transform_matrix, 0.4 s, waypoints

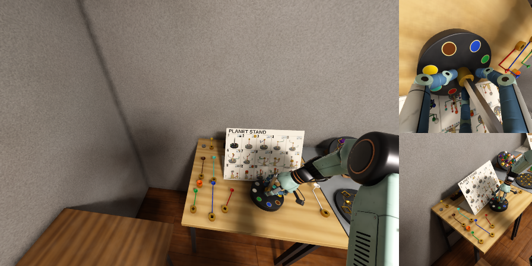R 502 -77 59, 8 48 -87, 17 86 49, 41, tips 0 -26 146, 26 15 147, -25 15 147. Base. Camera 57 221 733, 79 10 -61, 12 -99 0
matrix: -0.983 0.166 0.084 0.502 0.186 0.856 0.482 -0.077 0.008 0.489 -0.872 0.059; gripper: 0.041; thumb: 0.000 -0.026 0.146; index: 0.026 0.015 0.147; middle: -0.025 0.015 0.147
base: 0.000 0.000 0.000

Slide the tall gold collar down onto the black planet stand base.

matrix: -0.983 0.165 0.085 0.502 0.185 0.859 0.478 -0.078 0.006 0.485 -0.874 0.059; gripper: 0.051; thumb: 0.000 -0.037 0.147; index: 0.028 0.016 0.147; middle: -0.028 0.016 0.147
base: -0.001 0.000 0.000
